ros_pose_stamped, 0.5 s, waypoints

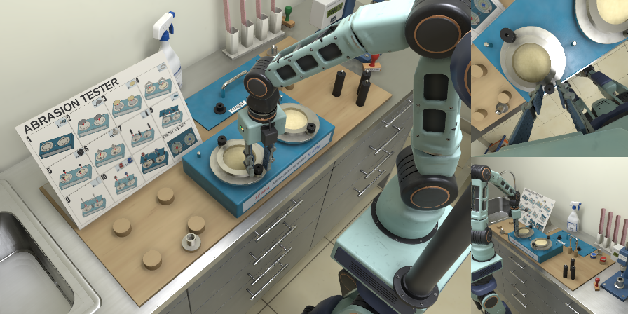R 365 131 140, -1 -1 -100, -35 -94 1, 33. Base. Camera -91 670 1002, 46 -46 -76, -70 -72 1
pose: {position: {x: 0.3655, y: 0.1314, z: 0.1397}, orientation: {x: 0.984, y: -0.177, z: -0.003, w: 0.005}}
gripper: {position: 0.0331}
base: {forward: 0.0000, left: 0.0000, turn_left: 0.000}

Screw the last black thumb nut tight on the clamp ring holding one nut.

pose: {position: {x: 0.3655, y: 0.1312, z: 0.1400}, orientation: {x: 0.916, y: 0.402, z: -0.003, w: 0.002}}
base: {forward: 0.0000, left: -0.0002, turn_left: 0.000}
